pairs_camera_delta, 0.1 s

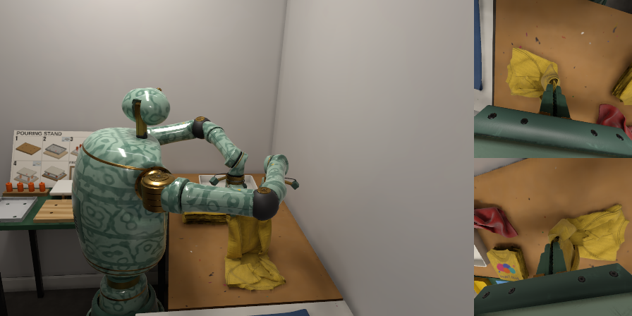R 117 202 1453, -11 84 54, 22 55 -81, 3. L -16 207 1420, -7 96 26, -21 -27 94, 4. Base. Camera 878, 7 -94 -34

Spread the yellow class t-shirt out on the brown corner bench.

R: position x=-5 y=-2 z=+23 rotation rx=-2.6 ry=+0.0 rz=-0.6 grip=-3 | L: position x=-7 y=-3 z=+21 rotation rx=-1.4 ry=-0.4 rz=-0.6 grip=-4 | base forward=+0 left=+0 turn_left=+0.0
